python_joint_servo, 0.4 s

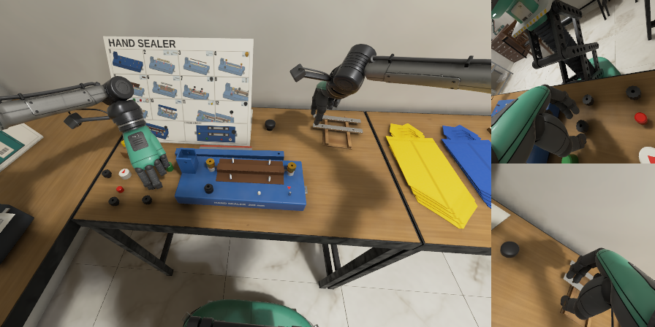R joints 106 36 -111 84 62 -54 67, 651 -160 101, -1 0 -100, 100 -9 -1, 29, tips 15 25 125, 23 69 126, 7 69 125, -10 40 66, -22 39 60. L joints 91 55 -101 81 120 -92 -124, 443 283 40, 0 0 -100, 83 56 0, 33, tips 16 -22 125, 24 -71 125, 7 -70 125, -10 -40 66, -21 -39 60. Torso joints 214. Base. Head 4 43. Camera 150 6 496, 61 6 -79, 8 -100 -1
right.servo_j([1.846, 0.634, -1.944, 1.472, 1.089, -0.939, 1.169])
right.gripper.move(0.029)
right.move_thumb(0.015, 0.025, 0.125)
right.move_index(0.023, 0.069, 0.126)
right.move_middle(0.007, 0.069, 0.125)
right.move_ring(-0.010, 0.040, 0.066)
right.move_little(-0.022, 0.039, 0.060)
left.servo_j([1.588, 0.955, -1.756, 1.408, 2.087, -1.605, -2.163])
left.gripper.move(0.033)
left.move_thumb(0.016, -0.022, 0.125)
left.move_index(0.024, -0.071, 0.125)
left.move_middle(0.007, -0.070, 0.125)
left.move_ring(-0.010, -0.040, 0.066)
left.move_little(-0.021, -0.039, 0.060)
torso.move(0.214)
base.move(0.000, 0.000, 0.000)
head.move(0.077, 0.746)

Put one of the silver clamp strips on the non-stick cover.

right.servo_j([1.758, 0.581, -1.878, 1.084, 1.251, -0.821, 0.839])
right.gripper.move(0.028)
right.move_middle(0.006, 0.069, 0.125)
right.move_little(-0.021, 0.039, 0.059)
left.servo_j([1.588, 0.954, -1.756, 1.408, 2.087, -1.606, -2.163])
left.gripper.move(0.034)
left.move_thumb(0.015, -0.023, 0.125)
left.move_ring(-0.010, -0.041, 0.066)
